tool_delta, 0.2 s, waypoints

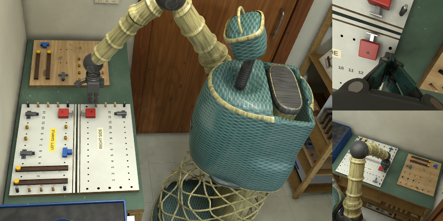R -153 1412 1365, 1 100 0, -14 0 99, 0. Base. Camera 1472, 10 72 69, 99 -14 0

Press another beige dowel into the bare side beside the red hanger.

R500502497500501500500 B500500500
